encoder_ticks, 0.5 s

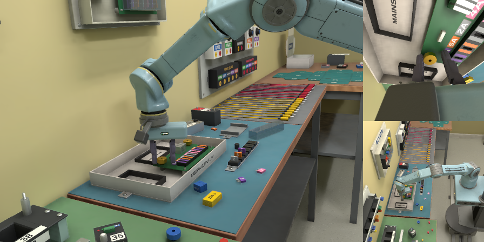R joints -36 64 -34 72 20 65 40, 666 204 31, 1 0 -100, -89 -46 -1, 33. Torso joints 522. Base. Camera 230 855 342, 47 -84 -27, -88 -47 -6
1642,2771,1658,2865,2280,2786,2507,33,522,0,0,2048

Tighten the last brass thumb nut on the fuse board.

1642,2764,1656,2857,2265,2805,2503,33,522,0,0,2048
